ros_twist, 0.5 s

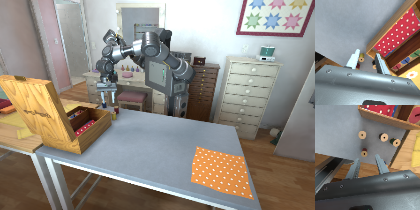R 510 -48 199, 0 0 -100, 89 -46 0, 45. L 591 109 198, 0 0 -100, 89 -45 0, 45. Base. Camera 913 974 590, -58 -70 -42, -78 62 3

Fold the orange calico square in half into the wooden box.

right_twist: {linear: {x: 0.000, y: 0.000, z: 0.000}, angular: {x: 0.00, y: 0.00, z: 0.00}}
right_gripper: {position: 0.045}
left_twist: {linear: {x: 0.000, y: 0.000, z: 0.000}, angular: {x: 0.00, y: 0.00, z: 0.00}}
left_gripper: {position: 0.045}
cmd_vel: {linear: {x: -0.038, y: 0.000}, angular: {z: 0.037}}
